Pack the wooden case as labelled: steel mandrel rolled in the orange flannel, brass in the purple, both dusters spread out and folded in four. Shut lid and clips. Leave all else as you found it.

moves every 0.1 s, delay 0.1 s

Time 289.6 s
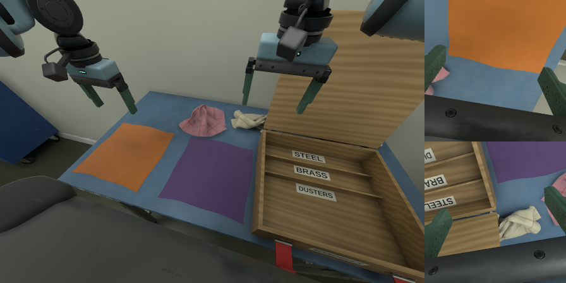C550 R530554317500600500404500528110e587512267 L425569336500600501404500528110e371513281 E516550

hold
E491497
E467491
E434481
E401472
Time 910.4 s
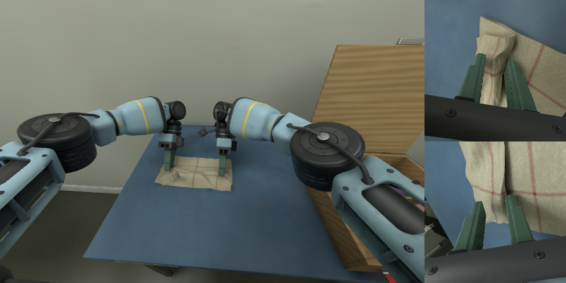C542 R504612324492579439508562578025e545552292 L456611330493574433507567574024e420554303 E505542

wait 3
Re501506501
hold
R501498503 L501498503
R501494506 L501495507
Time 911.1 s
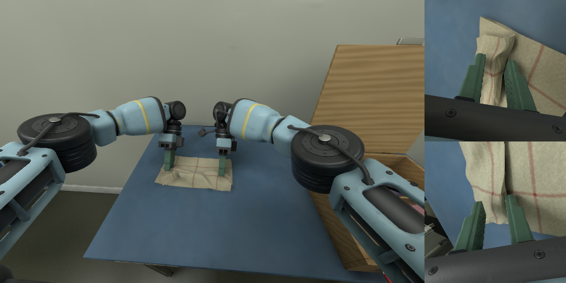C542 R504612324493579439507562578025e545554292 L456611330493574433507567574024e420554303 E505542

R500491508 L501492510
R500490509500500500496 L501490510500500501497
R501491507503500499500 L502490507504500500500
R501492503506500499500 L503491504508500499500e488484499
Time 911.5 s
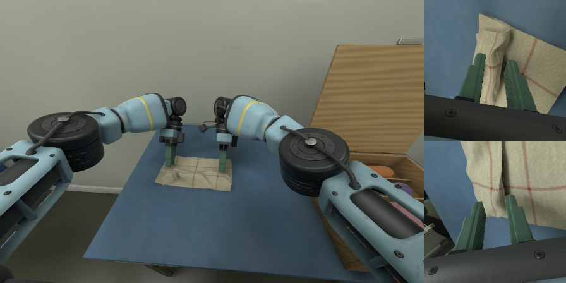C542 R505609328492579439508562578024e538555291 L457608334493574433507567574021e425553304 E505542

R502491502508500499497 L503490501511500499497e480479498
R501492500510500499500 L506490499513500499500
R500493500512500499500 L507491498516500498500
R500496498514500499500 L506495495518500498500
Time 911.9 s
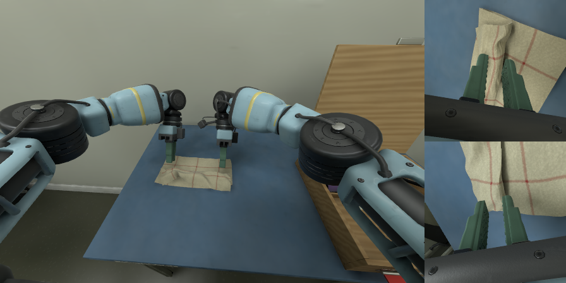C542 R505605329494586449509552585018e549546293 L458604335493584445508555583018e418546303 E505542

R500500495516500498496 L505499493518500498496
R500502491517500498500 L505502490518500498500
R499503487518500498500 L504503487518500498500e473487489
R498503485518500498500 L503503485518500498500e474486488
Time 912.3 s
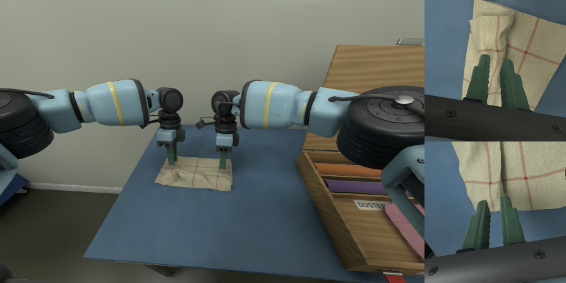C542 R505605326496595470510530595014e562535292 L461603332496595470509530595014e405539299 E505542

R498504484517500498500 L503503484517500498500
R498506486516500498500 L503505485515500498500
R499508489514500499497 L502508488513500498497
R499507492510500499497 L501508491510500498500
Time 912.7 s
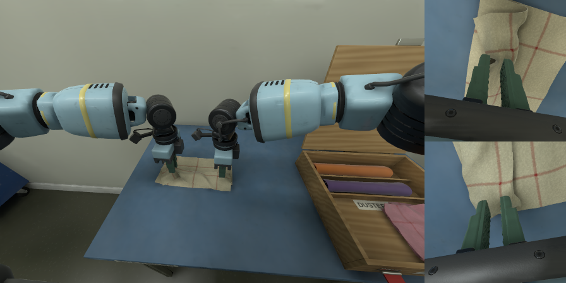C542 R504607320499600496511504599014e568525289 L462605325499600496510504599014e395535295 E505542

R499506494507500499500e496490497 L501506494507500499500
R499504496 L501503497504500500500
hold
R501500500500500500500 L500500500
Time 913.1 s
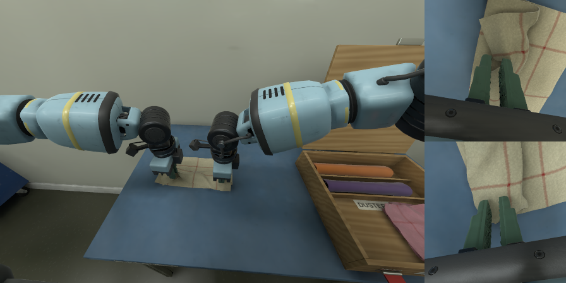C542 R504609317500600508510492599011e568521288 L463608322500600507510493599011e392535293 E505542

hold
hold
hold
R502499500 L502501495500500500489
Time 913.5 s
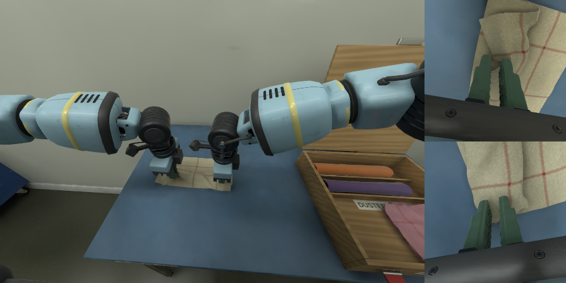C542 R504609317500600508510492599011e568521288 L463608322500600507510493599011e392535293 E505542

R504499500 L503502491
R504499500 L504502491
R504499499 L503502495
L502504497e503498501
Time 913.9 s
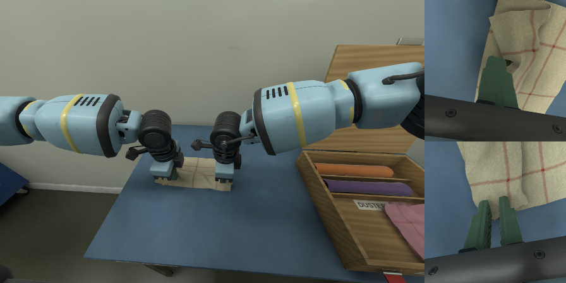C542 R505609317500600508510492599011e569521288 L464608319500600508510492599000e392535293 E505542

L500505498
L500506499
L500508500
L500508501
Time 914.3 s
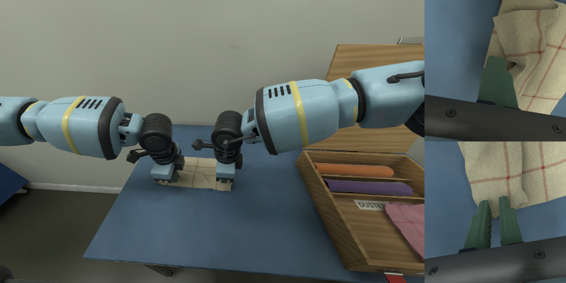C542 R506608317500600508510492599011e570520287 L464610318500600508510492599000e393535293 E505542

L500506501
L500504501
hold
hold
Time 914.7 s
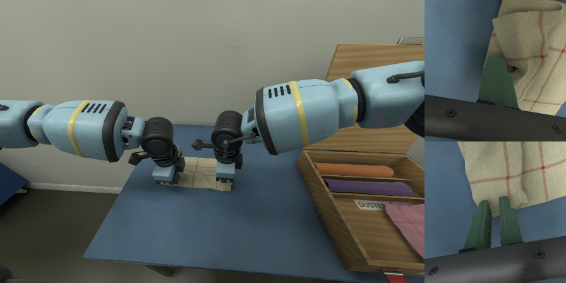C542 R506608317500600508510492599011e569520287 L464613319500600507510493599000e393537294 E505542

hold
L501503500
L501505500
L501505500
L500504500
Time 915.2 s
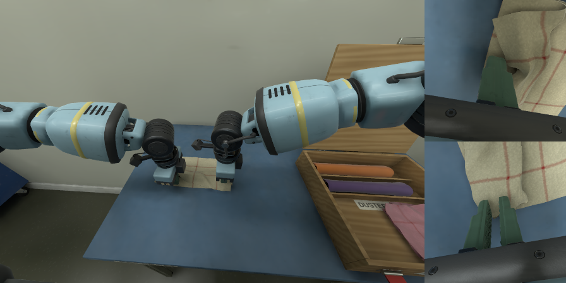C542 R506608317500600508510492599011e569520287 L464614319500600507510493599000e394538294 E505542

L500503500
L500502500500500500512
L500501503499500500500
L500501505498500500515
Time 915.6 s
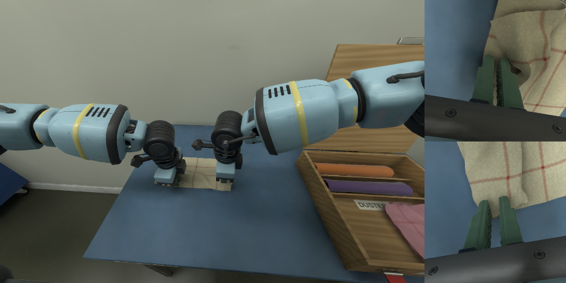C542 R506608317500600508510492599011e569520287 L464615319500600507510493599012e394538294 E505542

L501501506497500500500
L501501505497500500509
L500501505
L500501505499500500510
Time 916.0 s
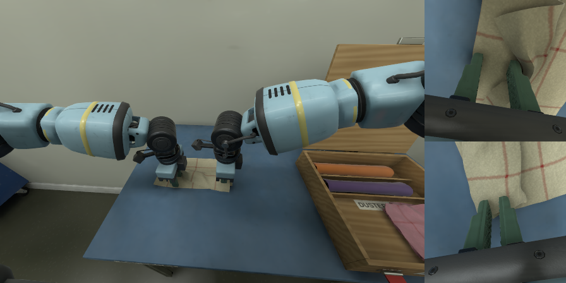C542 R506608317500600508510492599011e569520287 L465615321500600503510497599030e395539295 E505542

L501501506
L501501506499500500510
L500501506
L500501506
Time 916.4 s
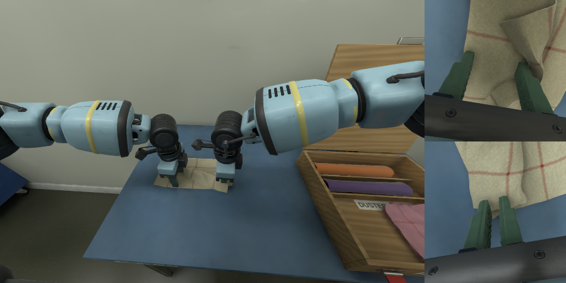C542 R506608317500600508510492599011e569520287 L465615324501600502510498600050e396539296 E505542

hold
hold
hold
hold
L500501502500500500508
